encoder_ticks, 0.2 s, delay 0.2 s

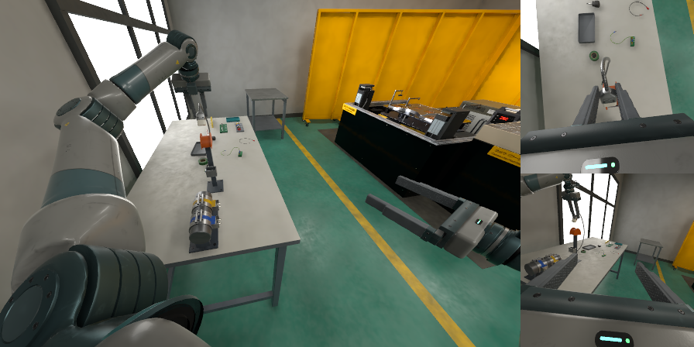R joints 34 15 -13 123 -107 67 -17, 592 5 343, 36 93 -7, 93 -36 0, 128. L joints 120 73 -93 77 -107 100 46, 582 737 403, 27 31 -91, 75 -66 0, 35. Torso joints 700. Camera 125 56 641, 64 49 -59, 61 -79 0
2435,2220,1898,3452,831,2810,1859,128,3408,2884,990,2922,829,3189,2576,35,700

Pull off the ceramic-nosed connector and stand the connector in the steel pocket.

2435,2220,1898,3452,831,2810,1859,128,3409,2884,991,2924,828,3189,2577,25,700
